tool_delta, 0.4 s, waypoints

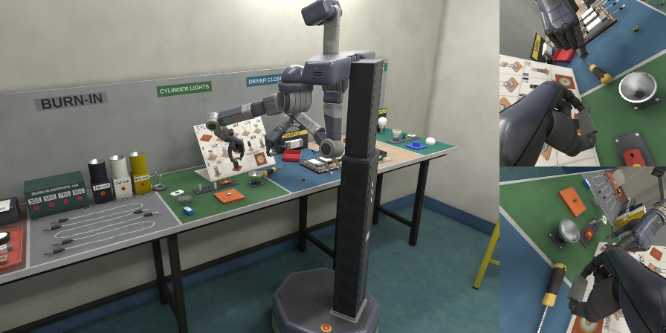R 100 617 1804, -15 97 19, -79 0 -61, 25, tips 16 19 124, 16 72 125, 7 45 63, -10 43 56, -22 42 51. L -84 616 1735, 0 100 1, -79 1 -62, 24, tips 15 -19 124, 15 -73 125, 7 -45 63, -10 -43 56, -22 -42 51. Base. Camera 733, -1 36 93, 100 3 0

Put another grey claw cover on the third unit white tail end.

R500500500500500500485t501518496i502482496m500499500r500500500l501499501 L500500500500500500485t501483497i503516497m500500500r500501500l500500500 B431397474
